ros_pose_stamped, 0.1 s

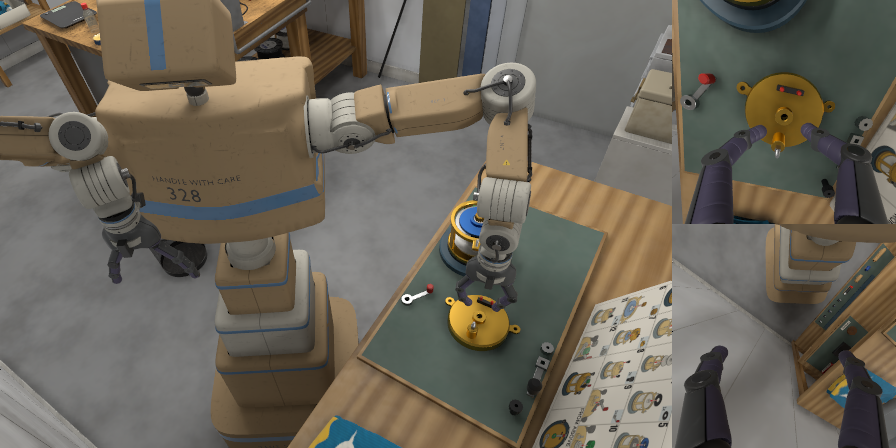R 265 -101 286, 0 0 -100, 0 100 0, 126, tips 0 -74 146, 0 74 147. L 252 532 96, 0 0 -100, 31 95 0, 39, tips 0 28 146, 0 -28 147. Base. Camera 824 284 999, -68 -5 -74, 2 100 -8
right_pose: {position: {x: 0.2650, y: -0.1011, z: 0.2858}, orientation: {x: 0.000, y: -1.000, z: 0.000, w: 0.001}}
right_gripper: {position: 0.1261}
right_thumb: {thumb_x: 0.0000, thumb_y: -0.0744, thumb_z: 0.1461}
right_index: {index_x: 0.0000, index_y: 0.0736, index_z: 0.1467}
left_pose: {position: {x: 0.2520, y: 0.5320, z: 0.0962}, orientation: {x: -0.157, y: -0.988, z: 0.001, w: 0.001}}
left_gripper: {position: 0.0395}
left_thumb: {thumb_x: 0.0000, thumb_y: 0.0280, thumb_z: 0.1464}
left_index: {index_x: 0.0000, index_y: -0.0281, index_z: 0.1467}
base: {forward: 0.0000, left: 0.0000, turn_left: 0.000}

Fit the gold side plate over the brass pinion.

right_pose: {position: {x: 0.2650, y: -0.1009, z: 0.2858}, orientation: {x: 0.000, y: -1.000, z: 0.000, w: 0.001}}
left_pose: {position: {x: 0.2527, y: 0.5319, z: 0.0752}, orientation: {x: -0.157, y: -0.988, z: 0.001, w: 0.000}}
left_gripper: {position: 0.0391}
left_thumb: {thumb_x: 0.0000, thumb_y: 0.0281, thumb_z: 0.1463}
left_index: {index_x: 0.0000, index_y: -0.0276, index_z: 0.1467}
